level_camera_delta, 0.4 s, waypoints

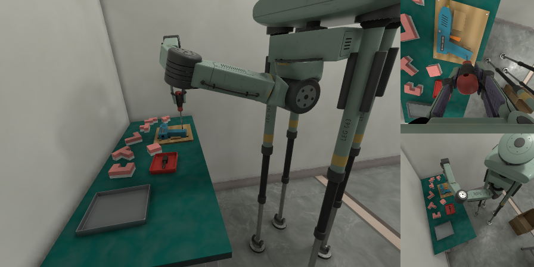R -120 202 887, 0 100 0, 94 0 35, 31. Base. Camera 414, -3 41 91, 100 7 0

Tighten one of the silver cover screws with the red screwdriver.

R498502499500615500491 B500500500
